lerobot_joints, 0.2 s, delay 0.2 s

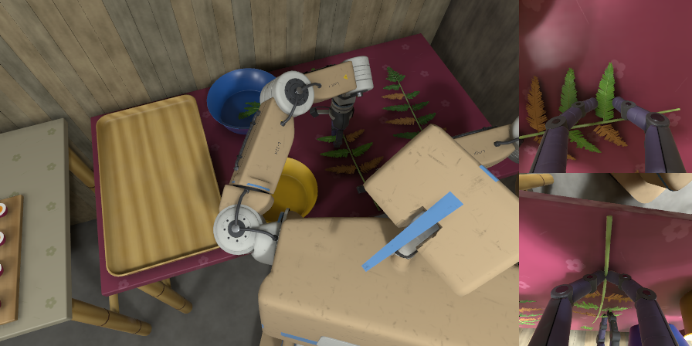R joints 112 -5 -104 118 -68 -17 87, 343 14 17, 34 24 -91, -57 82 0, 0, tips 0 -8 145, 0 8 146. L joints 114 -1 -123 63 -68 33 -10, 488 129 21, -3 -1 -100, 96 27 -3, 19, tips 0 18 146, 0 -18 146. Torso joints 329. Base. Camera -167 151 949, 45 17 -88, 25 -97 -6
{"right_j1.pos": 112.2, "right_j2.pos": -5.1, "right_j3.pos": -103.6, "right_j4.pos": 117.5, "right_j5.pos": -67.6, "right_j6.pos": -16.9, "right_j7.pos": 87.0, "right_grip.pos": 0, "right_thumb_x.pos": 0.0, "right_thumb_y.pos": -8.0, "right_thumb_z.pos": 145.4, "right_index_x.pos": 0.0, "right_index_y.pos": 7.6, "right_index_z.pos": 146.2, "left_j1.pos": 113.6, "left_j2.pos": -0.9, "left_j3.pos": -123.2, "left_j4.pos": 62.5, "left_j5.pos": -68.3, "left_j6.pos": 32.7, "left_j7.pos": -10.1, "left_grip.pos": 15, "left_thumb_x.pos": 0.0, "left_thumb_y.pos": 17.9, "left_thumb_z.pos": 145.5, "left_index_x.pos": 0.0, "left_index_y.pos": -18.1, "left_index_z.pos": 146.5, "t1.pos": 329.5, "forward.pos": 0.0, "left.pos": 0.0, "turn_left.pos": 0.0}

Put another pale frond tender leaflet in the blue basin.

{"right_j1.pos": 112.2, "right_j2.pos": -5.1, "right_j3.pos": -103.6, "right_j4.pos": 117.6, "right_j5.pos": -67.7, "right_j6.pos": -16.9, "right_j7.pos": 87.0, "right_grip.pos": 0, "right_thumb_x.pos": 0.0, "right_thumb_y.pos": 4.2, "right_thumb_z.pos": 139.7, "right_index_x.pos": 0.0, "right_index_y.pos": -11.3, "right_index_z.pos": 136.3, "left_j1.pos": 113.6, "left_j2.pos": -1.6, "left_j3.pos": -124.5, "left_j4.pos": 60.1, "left_j5.pos": -68.3, "left_j6.pos": 34.3, "left_j7.pos": -11.8, "left_grip.pos": 3, "left_thumb_x.pos": 0.0, "left_thumb_y.pos": 11.4, "left_thumb_z.pos": 143.5, "left_index_x.pos": 0.0, "left_index_y.pos": -7.8, "left_index_z.pos": 143.1, "t1.pos": 329.5, "forward.pos": 0.0, "left.pos": 0.0, "turn_left.pos": 0.0}
